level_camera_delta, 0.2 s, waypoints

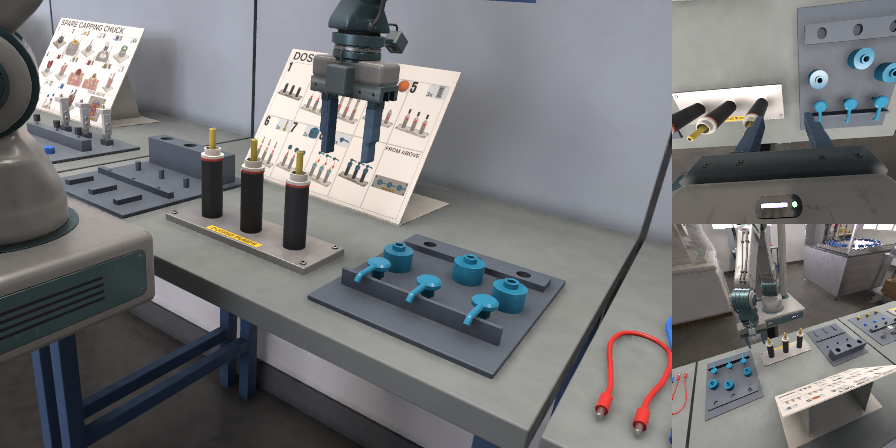R 30 174 750, -1 100 0, 82 1 -58, 57. Base. Camera 339, 3 36 93, 100 -8 0

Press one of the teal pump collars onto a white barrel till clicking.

R570562482500500498500 B500500500
